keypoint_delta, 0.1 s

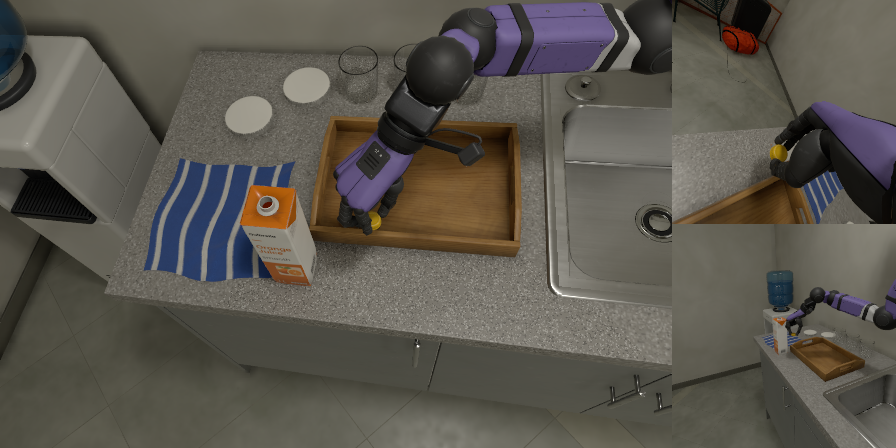R -20 637 347, -4 100 0, -81 -3 -59, 20, tips 14 28 122, 23 63 123, 6 64 123, -8 28 64, -17 31 56. Base. Camera 1727, -10 88 47, 99 11 0

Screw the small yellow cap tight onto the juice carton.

R483453499472499498500498510t502511496i499495499m500494497r500500499l501500500 B500500500
